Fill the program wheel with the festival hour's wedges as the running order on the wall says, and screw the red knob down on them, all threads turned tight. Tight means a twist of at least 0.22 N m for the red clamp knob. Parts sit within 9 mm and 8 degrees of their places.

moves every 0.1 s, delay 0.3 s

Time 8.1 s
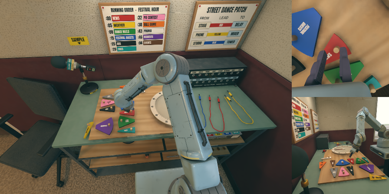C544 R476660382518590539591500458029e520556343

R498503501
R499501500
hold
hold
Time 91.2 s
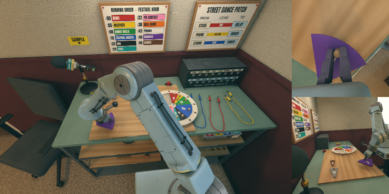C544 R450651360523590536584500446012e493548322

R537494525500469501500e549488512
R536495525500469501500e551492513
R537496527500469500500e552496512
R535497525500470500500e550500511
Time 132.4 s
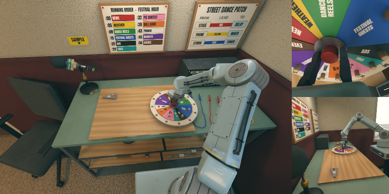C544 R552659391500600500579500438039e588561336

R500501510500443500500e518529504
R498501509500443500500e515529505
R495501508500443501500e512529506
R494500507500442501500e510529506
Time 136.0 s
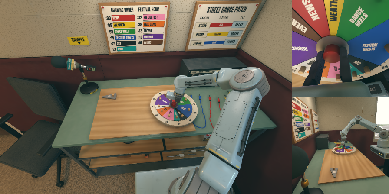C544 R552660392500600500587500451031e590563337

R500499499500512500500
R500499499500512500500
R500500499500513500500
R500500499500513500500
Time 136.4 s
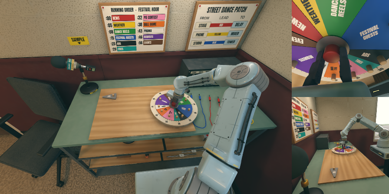C544 R551660391500600500569500428031e586560336

R500500499500512500500
R500499499500512500500
R500499499500511500500
R500499499500507499500
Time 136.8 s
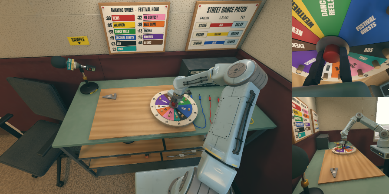C544 R550660391500600500554500416031e583558336

hold
R501499500
hold
R501499500500500500510
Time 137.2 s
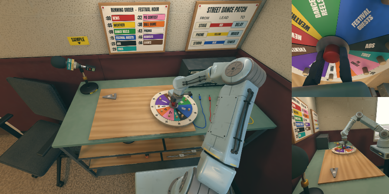C544 R550660391500600500546500411031e581557336

R502500498500500500508
R503500497500496500500
R504500500500475500500e516510499
R506500504500454500500e527520499
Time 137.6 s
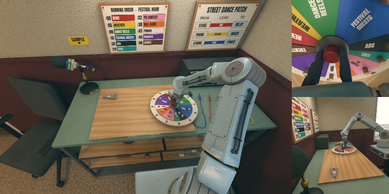C544 R550660390500600500546501411039e581556336

R507500508500444500500e529525500
R505500509500443500500e525526502
R502500509500442500500e522528503
R501501509500446500500e518527504
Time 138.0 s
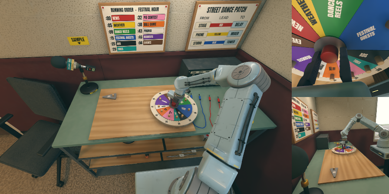C544 R553660392500600500586500450039e590563336

R498500505500467500500e509517503
R496500502500488500461
R497500500
hold
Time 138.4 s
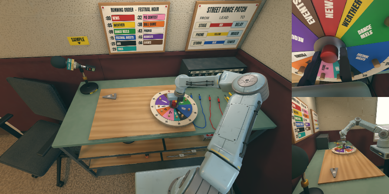C544 R553660395500600500598500519039e597573337

hold
hold
hold
R500500500500501500500
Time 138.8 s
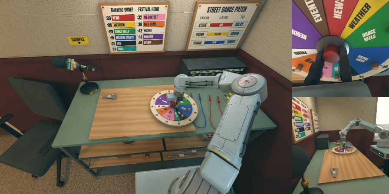C544 R552659395500600500598500521031e597573337

R501500499500505500500
R501500499500509500500
R501500498500511500500
R501500498500512500500
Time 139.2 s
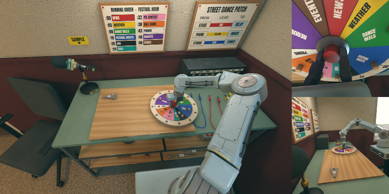C544 R552659395500600500598500518031e597573337

R501500498500512500500
R501500498500512500500
R500500498500512500500
R501500498500512500500
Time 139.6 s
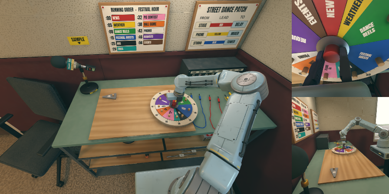C544 R552659394500600500600500501031e595570337

R500500500500500500500
hold
hold
hold
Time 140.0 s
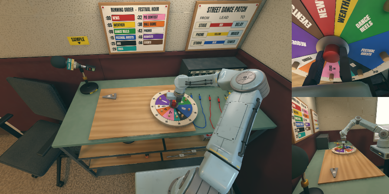C544 R552659394500600500600500491031e594568337

hold
R500500501500500500500
R500500501500503500500
R500500501500506500500
R500500500500509500500
R500500500500510500500
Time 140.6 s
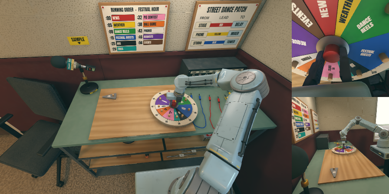C544 R552659394500600500600500492031e594568337

R500500499500510500500
R500500499500509500500
R500500499500509500500
R500500499500509500500e498498500
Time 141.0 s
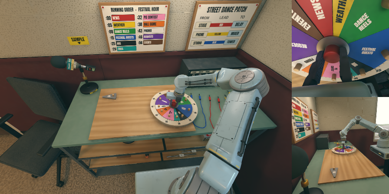C544 R552659394500600500598500480031e592566337

R500500499500510500500
R500500499500509500500
R500500499500506500500
hold
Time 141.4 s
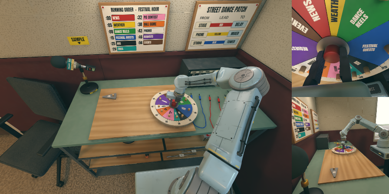C544 R552659393500600500595500468030e591565337

hold
R502500499500501500516
R503499499
R503495499
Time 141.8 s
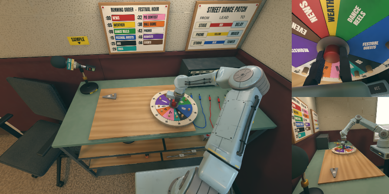C544 R552659393500600500593500464030e591565336

R501488500
R500479500
R500471499501500499500e499484489
R500464497503498499500
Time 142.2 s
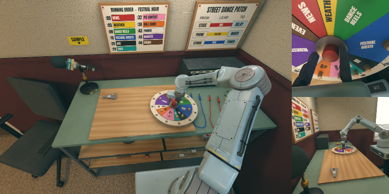C544 R553657393500600500593500463046e591563335

R500460495506495498500
R501462491512490496500
R500468488518485495500
R500477487520484495500e504474463
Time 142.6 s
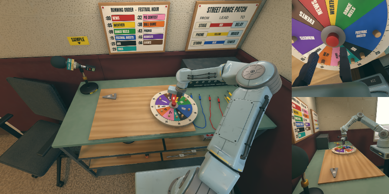C544 R553643392501600505594500467046e590553328

R500486488518485496500
R500494491513490498500
R499498494508494500500
R499500498503497500500
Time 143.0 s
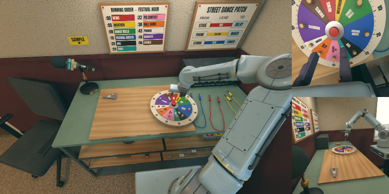C544 R553632386504595532599500489046e591541313

R500500500501499500500
hold
hold
hold
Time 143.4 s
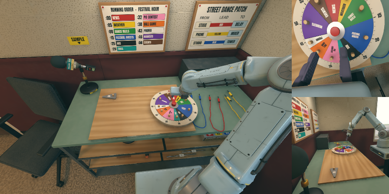C544 R553631385502592539600500495046e591539309

hold
hold
hold
hold
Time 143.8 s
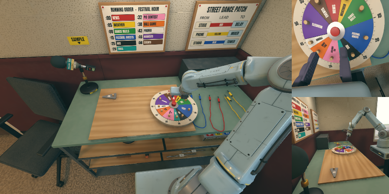C544 R553631385502592539600500494046e591539309

hold
hold
hold
hold
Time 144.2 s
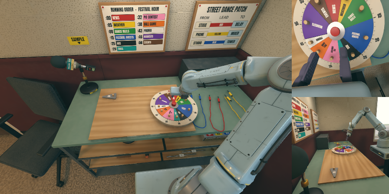C544 R553631385502592539600500494046e591539309

done
